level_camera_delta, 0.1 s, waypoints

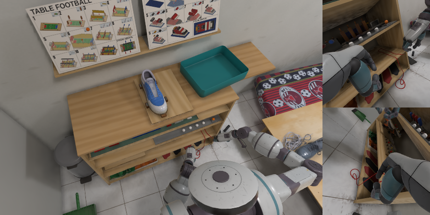R 475 1545 679, -7 96 26, -100 -6 -4, 5, tips 24 39 132, 27 74 134, 9 54 92. L 228 1445 515, 18 95 25, -1 25 -97, 4, tips 24 -41 133, 27 -76 135, 9 -54 93. Base. Camera 1826, 0 84 54, 100 0 0

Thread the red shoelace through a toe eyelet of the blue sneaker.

R497503503502493500498t500501501i500503501m501500501 L500499501500500500501t500500500i500500500m500500500
